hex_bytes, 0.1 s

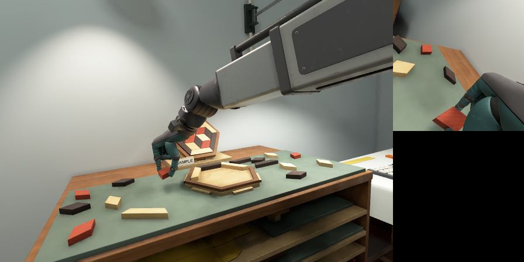R -104 179 564, -9 99 6, -82 -11 57, 12, tips 15 22 122, 15 66 123, 7 33 77, -8 29 70, -16 30 60. Base. Camera 1077, -1 13 99, 100 6 0

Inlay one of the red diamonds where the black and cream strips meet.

6E87AF7F37C67C6904FF58008008008008008007FC7FC7F18017F87E6800800800800800800
